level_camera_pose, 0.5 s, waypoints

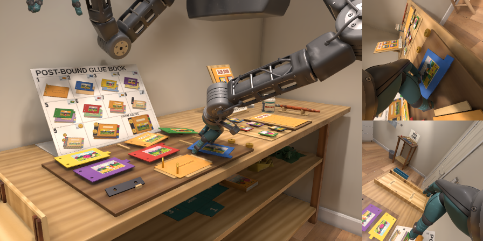R -331 -99 830, 0 100 0, -69 0 -73, 96, tips 15 -12 123, 21 106 124, 4 106 125, -13 107 122. L 66 312 887, -52 83 23, -50 -7 -86, 64, tips 17 -3 124, 21 -42 64, 4 -124 122, -10 -41 66. Base. Camera 333, 0 24 97, 100 0 0
R417475458500600500431500427096t500500500i500500500m500500500r500500500 L516578472448583523450493414064t500500500i500500500m500500500r500500500 B500500500

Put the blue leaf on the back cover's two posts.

L516578472448582524450494414039t501481500i499500500m499512504
